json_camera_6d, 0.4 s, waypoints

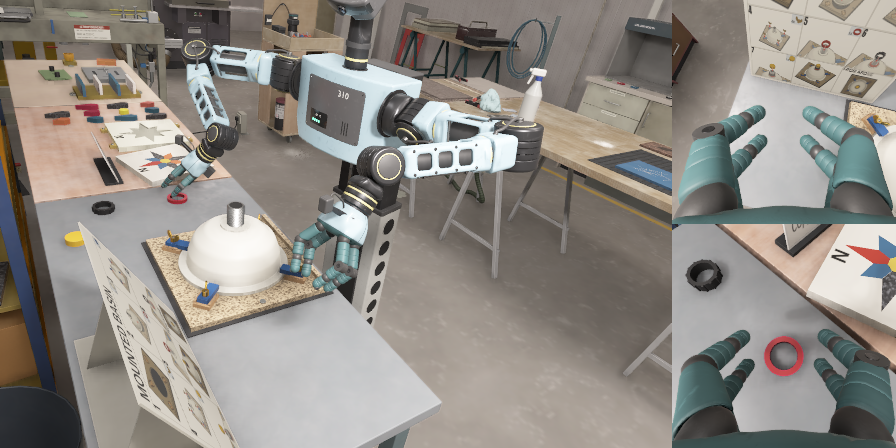R -469 -122 1398, -71 53 46, 21 -46 86, 70, tips 18 -43 131, 19 43 131, -19 43 131, -19 -43 131. L -39 87 803, -52 85 -2, -72 -43 55, 38, tips 18 27 131, 19 -27 131, -19 -27 131, -19 27 130. Base. Camera 712, 13 -86 -50
{"right": {"position": [-0.469, -0.122, 1.398], "rotation": [-0.672, -0.708, -0.216, 0.212, -0.463, 0.861], "gripper": 0.070, "thumb": [0.018, -0.043, 0.131], "index": [0.019, 0.043, 0.131], "middle": [-0.019, 0.043, 0.131], "ring": [-0.019, -0.043, 0.131]}, "left": {"position": [-0.039, 0.087, 0.803], "rotation": [-0.457, -0.300, -0.837, -0.720, -0.429, 0.546], "gripper": 0.038, "thumb": [0.018, 0.027, 0.131], "index": [0.019, -0.027, 0.131], "middle": [-0.019, -0.027, 0.131], "ring": [-0.019, 0.027, 0.130]}, "base": [0.000, 0.000, 0.000]}

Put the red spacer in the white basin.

{"right": {"position": [-0.485, -0.107, 1.409], "rotation": [-0.674, -0.703, -0.228, 0.205, -0.475, 0.856], "gripper": 0.071, "thumb": [0.018, -0.043, 0.131], "index": [0.019, 0.043, 0.131], "middle": [-0.019, 0.044, 0.131], "ring": [-0.019, -0.043, 0.131]}, "left": {"position": [-0.039, 0.088, 0.803], "rotation": [-0.456, -0.300, -0.838, -0.719, -0.429, 0.546], "gripper": 0.037, "thumb": [0.018, 0.027, 0.130], "index": [0.019, -0.027, 0.131], "middle": [-0.019, -0.027, 0.130], "ring": [-0.019, 0.027, 0.131]}, "base": [0.000, 0.000, 0.000]}
